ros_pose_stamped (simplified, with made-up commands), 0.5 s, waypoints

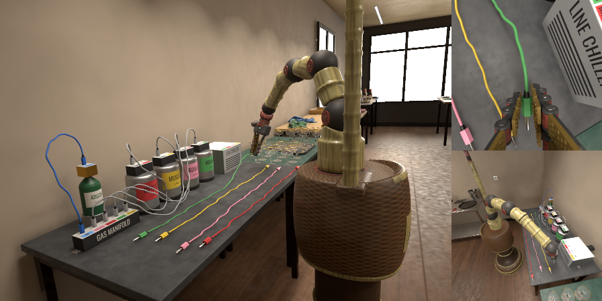R 599 -486 872, 29 18 -94, 91 -35 21, 16. Base. Camera -140 1105 1265, 50 -84 -21, -87 -50 -6
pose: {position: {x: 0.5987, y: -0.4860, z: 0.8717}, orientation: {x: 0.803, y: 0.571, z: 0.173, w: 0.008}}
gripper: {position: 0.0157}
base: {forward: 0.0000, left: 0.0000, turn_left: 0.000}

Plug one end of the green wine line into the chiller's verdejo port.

pose: {position: {x: 0.6299, y: -0.4251, z: 0.9619}, orientation: {x: 0.827, y: 0.371, z: 0.422, w: 0.004}}
gripper: {position: 0.0000}
base: {forward: -0.0001, left: -0.0003, turn_left: 0.000}
